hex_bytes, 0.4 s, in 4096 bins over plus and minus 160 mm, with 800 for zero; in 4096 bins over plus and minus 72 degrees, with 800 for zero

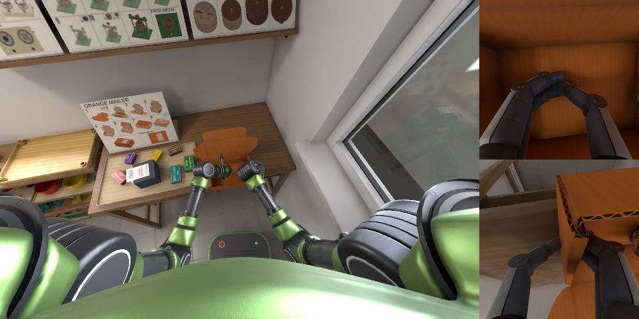R 68 815 406, -16 90 41, -97 -7 -23, 3, tips 0 -3 143, 12 18 143, -12 17 145. L -78 828 398, 3 92 39, 100 -4 3, 0, tips 0 -1 142, 12 -2 144, -12 0 140. Base. Head -2 60. Camera 1666, 0 86 50, 100 0 0

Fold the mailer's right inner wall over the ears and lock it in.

81580F82985E7F97FFFF58008137EE8008008008008008007FD8007FB800800800FFF800800800800800800800800800800800800800800
